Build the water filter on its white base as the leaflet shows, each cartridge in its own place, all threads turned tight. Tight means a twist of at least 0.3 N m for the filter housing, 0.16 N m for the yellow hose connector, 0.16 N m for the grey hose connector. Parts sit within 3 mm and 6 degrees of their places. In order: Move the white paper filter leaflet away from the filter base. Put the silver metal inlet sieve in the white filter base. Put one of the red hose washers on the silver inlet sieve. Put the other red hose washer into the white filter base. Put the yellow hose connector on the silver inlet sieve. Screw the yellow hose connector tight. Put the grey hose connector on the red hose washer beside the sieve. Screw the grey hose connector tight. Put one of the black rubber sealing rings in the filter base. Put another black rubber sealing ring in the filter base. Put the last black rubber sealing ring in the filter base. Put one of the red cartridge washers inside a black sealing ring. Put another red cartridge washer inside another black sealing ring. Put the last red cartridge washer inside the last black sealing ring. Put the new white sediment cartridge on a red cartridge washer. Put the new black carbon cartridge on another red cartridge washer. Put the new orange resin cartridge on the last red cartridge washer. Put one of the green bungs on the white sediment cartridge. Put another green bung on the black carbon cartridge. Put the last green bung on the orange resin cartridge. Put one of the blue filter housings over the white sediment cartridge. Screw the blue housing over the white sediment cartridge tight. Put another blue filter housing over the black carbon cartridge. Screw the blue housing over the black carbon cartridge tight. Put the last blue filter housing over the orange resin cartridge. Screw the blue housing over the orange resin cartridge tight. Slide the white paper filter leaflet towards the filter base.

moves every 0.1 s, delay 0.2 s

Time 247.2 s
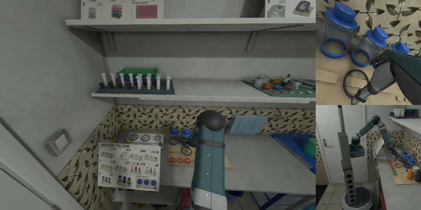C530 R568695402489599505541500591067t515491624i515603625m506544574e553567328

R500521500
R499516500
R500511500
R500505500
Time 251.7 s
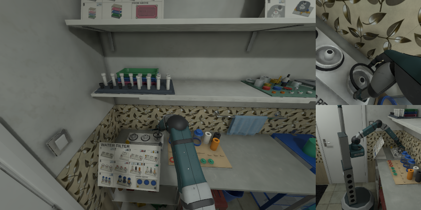C530 R503691433489599495498505600052t515501624i516591625m506544573e525581340

R500508501496500499500
R500505500
R500504499
R500503497
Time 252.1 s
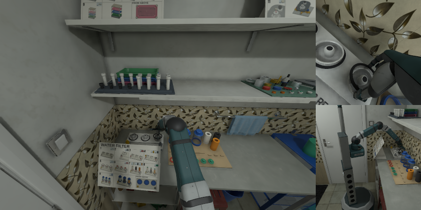C530 R503695434490599488499512599050t515501624i516589625m506544573e524586343

R500502495
R500502494501500500500
R501503493502500500500
R501504494504500501500
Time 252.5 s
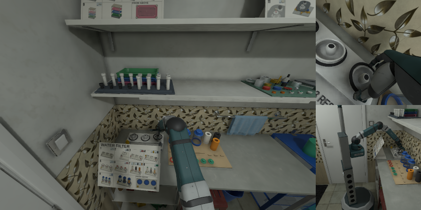C530 R503697432490599488499512599053t515499624i516592625m506544573e524586343

R500504496506500501500
R500504498507500501500
R500504499506500501500i500495501
R500502499504500501500t500501500i500498500
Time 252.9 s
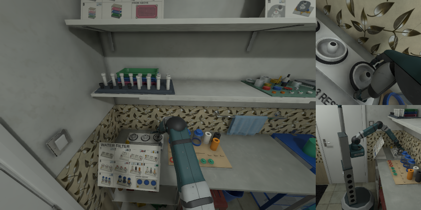C530 R503698431489599495498505600054t515500624i515595624m506544573e524584342

Rt501500500i500501500
Rt500498500i500502500
Rt500496500i500504500
Rt500488499i501510499m500500501
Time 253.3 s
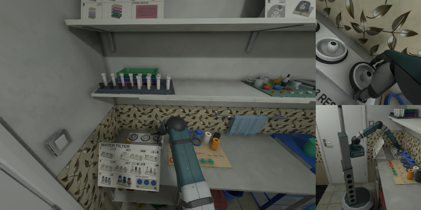C530 R503699431488599500498500600056t515499624i515597624m506544573e524584342

Rt500490499i500507500
Rt500495499i500502500m500500501
Rt500501500i500497501m500500501
hold
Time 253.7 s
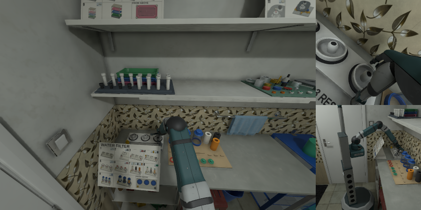C530 R503699431488599500498500600073t515487623i516608623m506544573e524584342

hold
hold
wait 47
R501489500
R501477499
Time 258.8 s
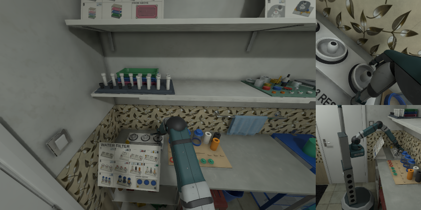C530 R503699431488599500498500600069t516489623i516603625m506544574e524584342

R505471495
R510472491499501499500t500509502i500493501
R516477485t500517501i500487500
R521483479499501499500i499490500
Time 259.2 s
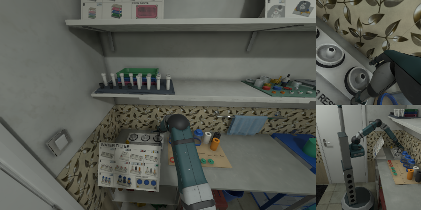C530 R504689430488599500499500600068t516489623i516602625m506544574e525578338

R526492471499501498500t499511500i499494499
R531499465500501497500i500491499
R534504463500501497500t500502500i500497500
R534506462499501497500t501510500i501494500m500500499
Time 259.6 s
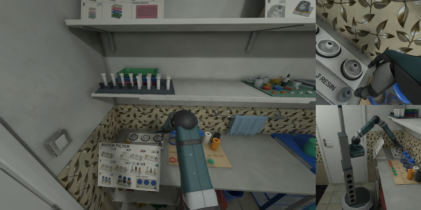C530 R514683419491600500501500600044t515507624i515589626m506544574e529568331

R533507460499501496500t500503500i500497500m500500501
R531508459499501496500t500503500i500495500m500499500
R523509457499500497500t501515498i501482498m500500498
R515510457500499497500t500505500i500494500m500500499
